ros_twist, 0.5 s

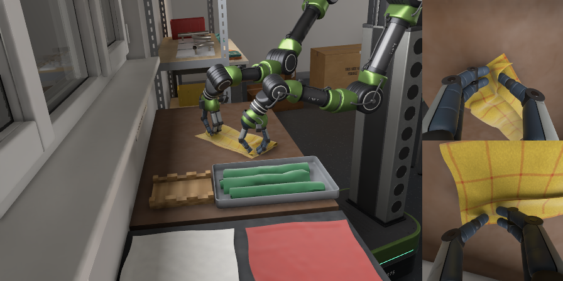R 691 -98 834, 0 0 -100, -25 97 0, 13, tips 0 -16 145, 12 14 146, -12 14 147. L 616 115 818, -1 -5 -100, 92 -40 1, 13, tips 0 17 145, 12 -14 146, -12 -14 146. Base. Camera 1187 1172 1370, -33 -86 -39, -92 39 -7

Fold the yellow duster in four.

right_twist: {linear: {x: -0.017, y: 0.001, z: 0.047}, angular: {x: 0.00, y: 0.01, z: 0.63}}
right_gripper: {position: 0.030}
right_thumb: {thumb_x: 0.000, thumb_y: -0.018, thumb_z: 0.000}
right_index: {index_x: 0.000, index_y: 0.018, index_z: 0.000}
right_middle: {middle_x: 0.000, middle_y: 0.015, middle_z: 0.000}
left_twist: {linear: {x: 0.000, y: 0.000, z: 0.000}, angular: {x: 0.00, y: 0.00, z: 0.00}}
left_gripper: {position: 0.015}
left_thumb: {thumb_x: 0.000, thumb_y: 0.000, thumb_z: 0.000}
left_index: {index_x: 0.000, index_y: 0.000, index_z: 0.000}
left_middle: {middle_x: 0.000, middle_y: 0.000, middle_z: 0.000}
cmd_vel: {linear: {x: 0.000, y: 0.000}, angular: {z: 0.000}}
